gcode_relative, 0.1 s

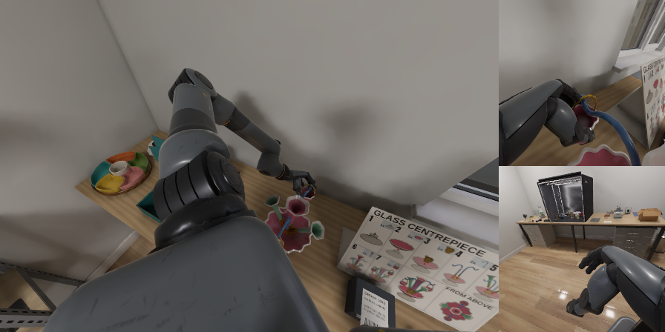R 178 -224 295, 41 -51 -75, -79 -62 -1, 68, tips 16 4 123, 27 89 125, 6 89 125, -13 40 66. L 466 326 194, 19 -64 -74, -96 -28 0, 44, tips 17 -14 124, 26 -75 125, 6 -75 125, -14 -43 56. Base. Head 65 48. Camera 83 72 799, 28 61 -74, 91 -42 0

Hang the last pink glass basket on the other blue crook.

T1 G91 G1 X0.0 Y0.0 Z0.0 A0.0 B0.0 C0.0 S68.8
T2 G91 G1 X-1.1 Y-1.3 Z-4.8 A0.0 B0.0 C0.0 S29.5
